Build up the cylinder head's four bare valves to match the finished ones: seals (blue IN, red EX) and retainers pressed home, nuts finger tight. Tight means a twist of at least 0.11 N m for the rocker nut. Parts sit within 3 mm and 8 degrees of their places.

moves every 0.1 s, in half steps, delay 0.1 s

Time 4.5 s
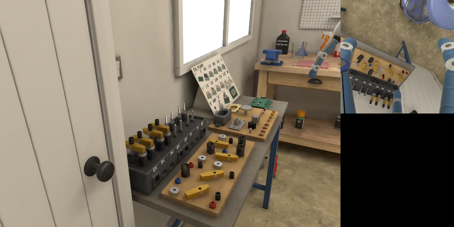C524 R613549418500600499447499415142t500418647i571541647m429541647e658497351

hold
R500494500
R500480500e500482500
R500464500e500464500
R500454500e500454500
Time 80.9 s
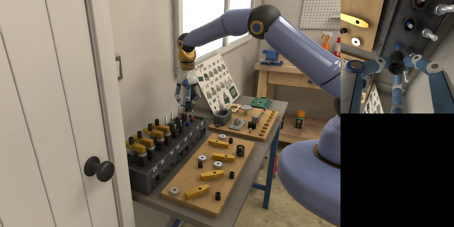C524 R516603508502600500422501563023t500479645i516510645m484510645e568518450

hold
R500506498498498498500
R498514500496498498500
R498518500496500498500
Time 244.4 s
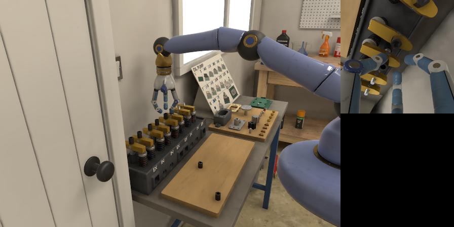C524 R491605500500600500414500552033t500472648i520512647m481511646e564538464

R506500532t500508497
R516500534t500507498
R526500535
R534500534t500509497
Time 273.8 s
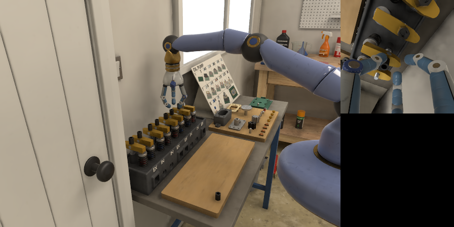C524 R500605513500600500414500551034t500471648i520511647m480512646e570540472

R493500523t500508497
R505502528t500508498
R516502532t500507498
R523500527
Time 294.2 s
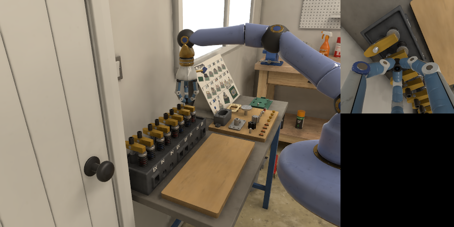C524 R514599514500600498503498400009t500487644i510507645m489507645e591535484

R490496552504474502500
R494504531502484502500
hold
R496502502
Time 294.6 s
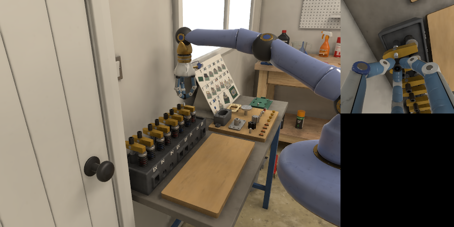C524 R512599523500600499520499402009t500487644i510507645m489507645e583542482

hold
R498498500502500500500
hold
R500500500
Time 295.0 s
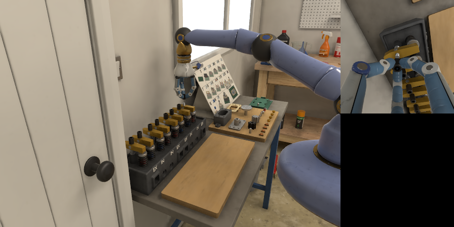C524 R512599523500600500520500402009t500487644i510507645m489507645e582542482

R500506500
R498514498502500498500
R498518498
R498518498502498498500
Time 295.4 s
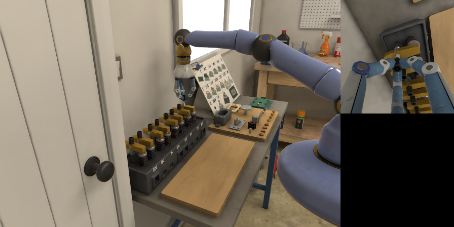C524 R512601523501600500520500402009t500487644i510507645m489507645e582543482

R500518500
R500516500500500498500
R500514500
R500512500500508500500
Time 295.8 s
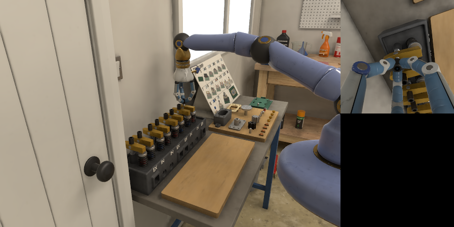C524 R512605523502600501520500402009t500487644i510507645m489507645e581545482

R500506500500542502500e507504505
R500500500502580502500
R500500502502600502500
R500500502500604502500
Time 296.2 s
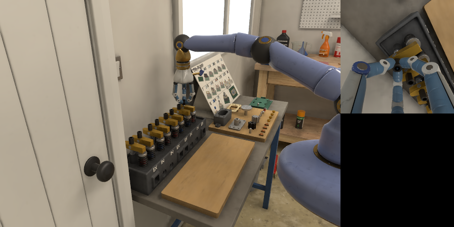C524 R512606523502600501481501402009t500487644i511506645m490507644e582544483

R500500502500606504500
R500500502500606502500e502498498
R500500502500604502500
R500500502500604502500
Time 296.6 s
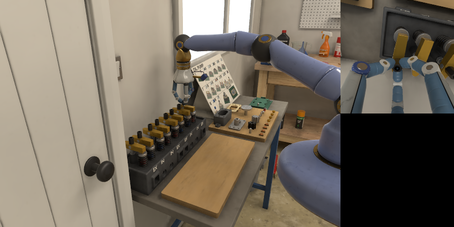C524 R512606523501600501418501443009t500487644i511506645m490507644e582543482

R502498502500604502500
R502498502498604502500
R502498502498606502500
R502498502500598502500e502496502
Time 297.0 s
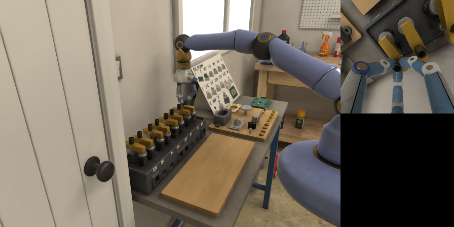C524 R512606523500600500401500517009t500488644i511506645m490507645e582541481

R502498502500562500500
hold
hold
Ri465480468m532480471
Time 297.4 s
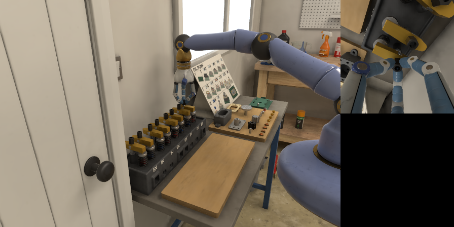C524 R512606523500600500414500552009t500487644i511506645m490507644e582541481

Rt500521487i472484478m525484480
Rt500507496i489494494m509494494
Rt500499500i500500501m500501500
Rt500499500i501500500m499501500
Rt500499500i501500500m499501500
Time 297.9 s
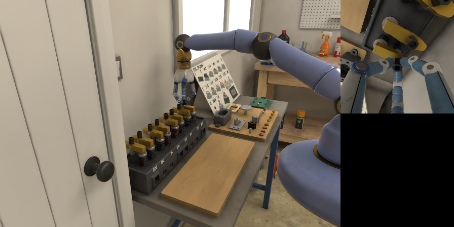C524 R512606523500600500414500552012t500486645i513507646m489508645e582541481

Rt500498500i501501499m498501500
Rt500495500i505503499m495502500
Rt500493501i506504500m494502501
Ri506504500m494502501
Ri503502501
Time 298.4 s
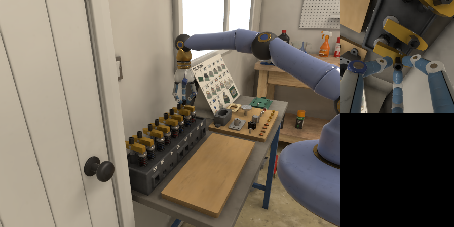C524 R513606524500600500414500551022t500481645i517510646m485510645e582541481

R496498498m497501501
R478496501t500499501
R460496501
R460498503
